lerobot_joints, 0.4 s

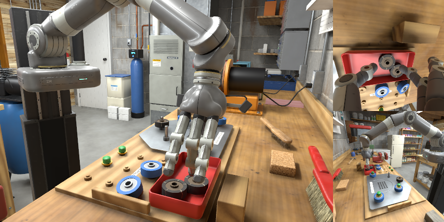R joints -26 60 -19 63 -14 64 58, 771 140 983, 12 -21 -97, 48 -85 24, 59, tips 0 -42 176, 30 109 170, 0 40 178, -30 108 170. Torso joints 871. Camera 1115 -222 1234, -76 59 -26, 61 79 1
{"j1.pos": -26.0, "j2.pos": 59.9, "j3.pos": -18.7, "j4.pos": 63.3, "j5.pos": -14.4, "j6.pos": 64.3, "j7.pos": 58.3, "grip.pos": 39, "thumb_x.pos": 0.0, "thumb_y.pos": -42.1, "thumb_z.pos": 175.7, "index_x.pos": 30.3, "index_y.pos": 108.5, "index_z.pos": 169.7, "middle_x.pos": 0.0, "middle_y.pos": 40.0, "middle_z.pos": 178.1, "ring_x.pos": -30.3, "ring_y.pos": 108.0, "ring_z.pos": 169.6, "t1.pos": 871.5}

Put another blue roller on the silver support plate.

{"j1.pos": -24.5, "j2.pos": 61.5, "j3.pos": -21.6, "j4.pos": 57.5, "j5.pos": -14.1, "j6.pos": 77.2, "j7.pos": 64.1, "grip.pos": 39, "thumb_x.pos": 0.0, "thumb_y.pos": -42.8, "thumb_z.pos": 175.7, "index_x.pos": 30.3, "index_y.pos": 124.1, "index_z.pos": 157.3, "middle_x.pos": 0.0, "middle_y.pos": 40.3, "middle_z.pos": 178.2, "ring_x.pos": -30.3, "ring_y.pos": 123.3, "ring_z.pos": 158.1, "t1.pos": 871.4}
